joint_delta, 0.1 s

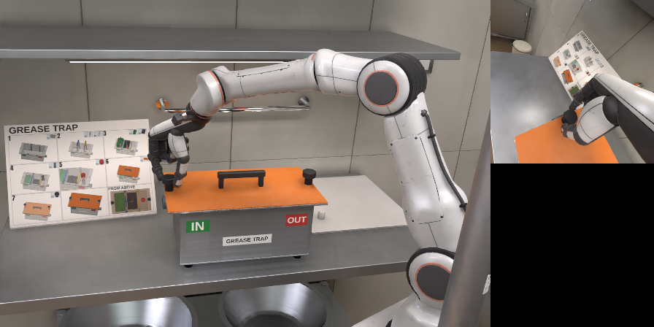R joints -18 20 87 -10 42 -11, 718 235 222, 0 1 -100, 95 30 0, 21, tips 21 37 177, 22 96 178, 9 63 98, -14 59 88, -31 57 79. Torso joints 518. Base. Camera -352 786 761, 74 -55 -38, -58 -81 5

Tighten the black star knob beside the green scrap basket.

R500500499499501500501t488500500i512499500m500500499r500500499l500500500 B500500500
